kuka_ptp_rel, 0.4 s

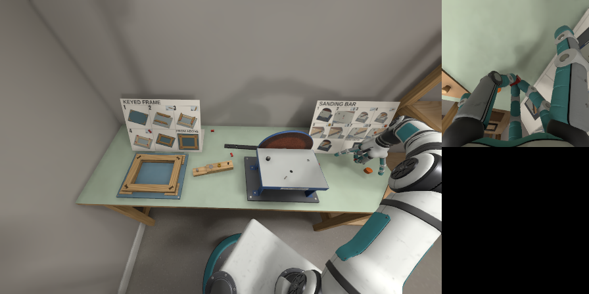R joints 6 52 61 0 63 -10, 767 -71 80, 7 0 -100, 99 7 7, 7, tips 0 -11 146, 96 -31 142, 7 10 146, -6 9 147, -98 -32 140. Torso joints 617. Base. Camera 2 232 735, 47 37 -80, 62 -78 0

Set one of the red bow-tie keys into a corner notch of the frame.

PTP_REL {A1 -1.36, A2 -18.94, A3 18.37, A4 -0.08, A5 -14.18, A6 5.70}
GRIP(0.0)
SET_thumb({thumb_x 0.0, thumb_y -0.6, thumb_z 1.4})
SET_index({index_x 1.8, index_y -0.7, index_z -0.7})
SET_middle({middle_x 0.7, middle_y 0.4, middle_z 1.0})
SET_ring({ring_x -0.2, ring_y -0.3, ring_z 1.3})
SET_little({little_x 1.0, little_y 0.7, little_z -0.2})
